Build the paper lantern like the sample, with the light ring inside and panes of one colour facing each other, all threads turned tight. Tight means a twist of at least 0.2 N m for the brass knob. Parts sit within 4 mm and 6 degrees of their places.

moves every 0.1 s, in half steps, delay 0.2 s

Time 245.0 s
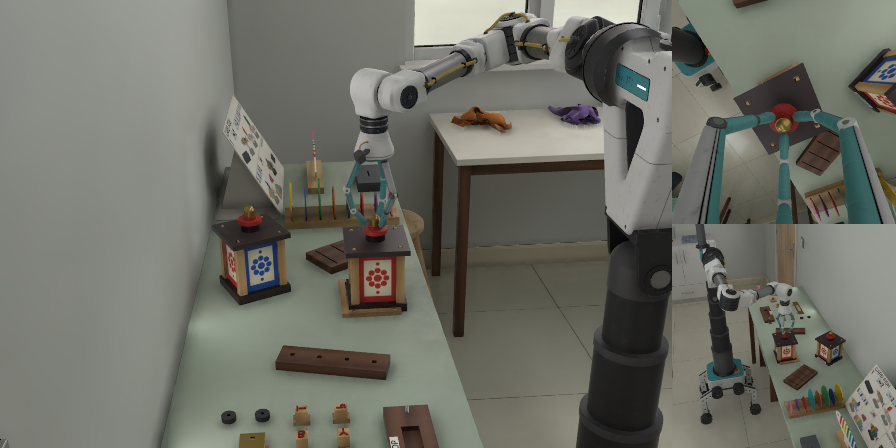C524 R517668636500600500436500577032t500478700i520511700m481512700e599579675

hold
R504498497500498500500
hold
hold
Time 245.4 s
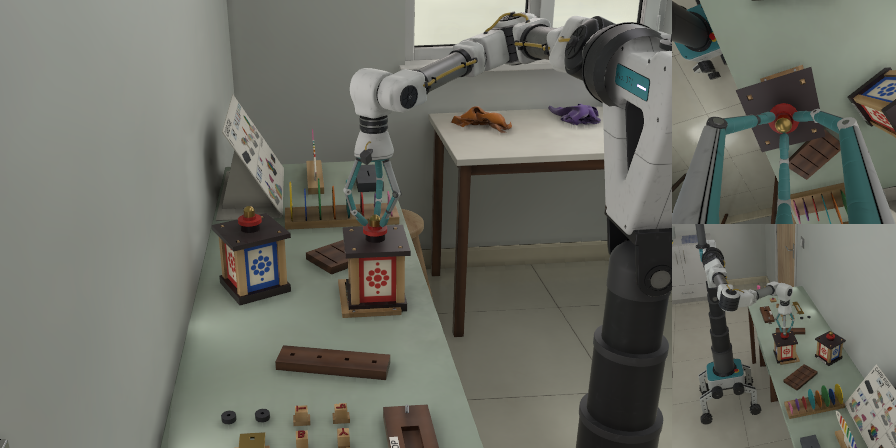C524 R517668636500600500428500570032t500478700i520511700m481512700e599579675

Rt500504500i497499500m502498500
Rt500506500i495498500m504497500
Ri495498500m504497500
Rt500505498i495497498m505497498
Rt500511496i488493495m513493495
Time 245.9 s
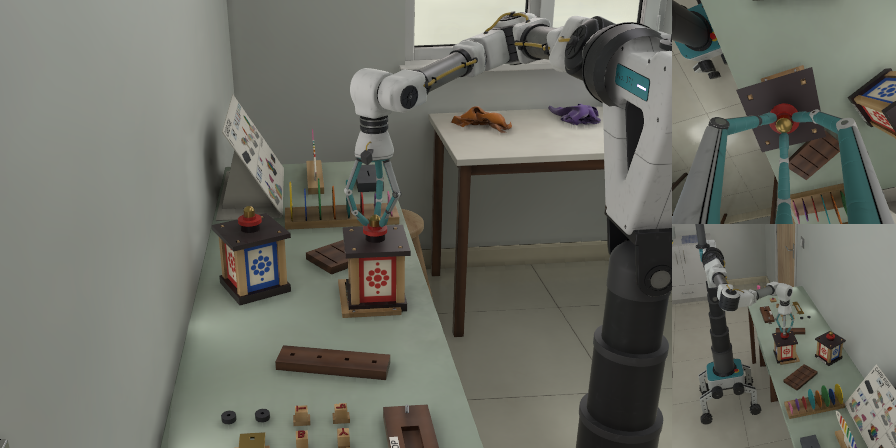C524 R518668636500600500428500569026t500481700i517510700m483510700e599579675

Rt500509497i489494496m511493496
R502496498500506500500t500511496i486492495m514492495
R502496498500528500500t500514495i483490493m517490493
R502496498500548500500
R500496498500546500500i482490493m517490493
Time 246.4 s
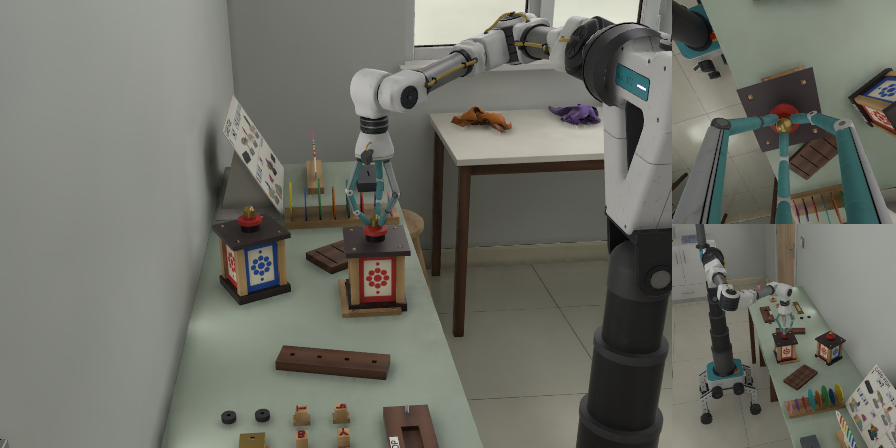C524 R518669636500600500428500570020t500484699i514508699m485508699e599579675

R500496498500532500500t500517494i477489491m519487492
Rt500519493i474489489m522483490
Rt500514495i480494493m516486493
hold
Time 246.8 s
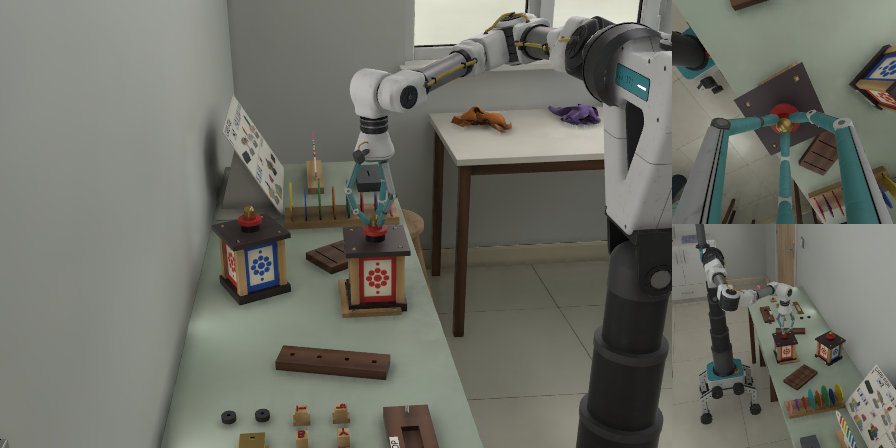C524 R518669636501600500445501583019t500485698i515506699m487510698e599579675

Rt500515495i479494492m517485492
R502496498500504502500t500518494i475492490m521482490
R502496498500530502500t500520493i472491489m523480489
R502496498500556500500i472492489
R502496498500554500500i473493489m522480489
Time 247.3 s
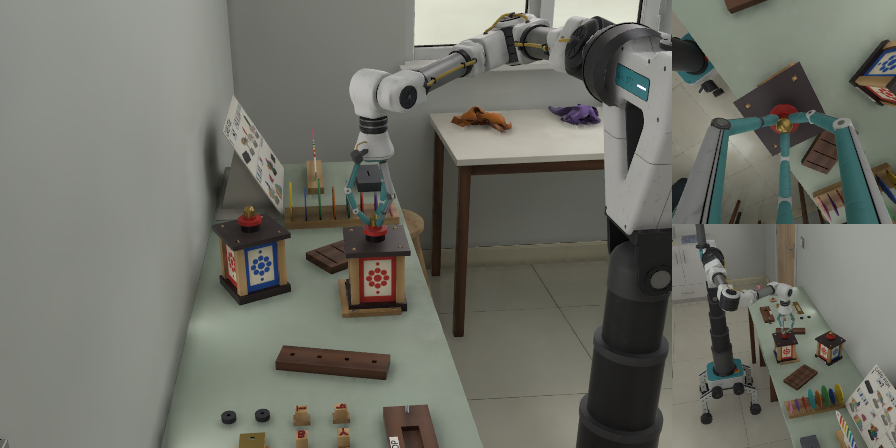C524 R518669636501600500447501585018t500485698i514506698m487510699e599579675

R502496500500538500500t500518493i473495490m520479489
Rt500517494i474498491m517477490
Rt500516494i474500491m516476490
Rt500516495m515476491
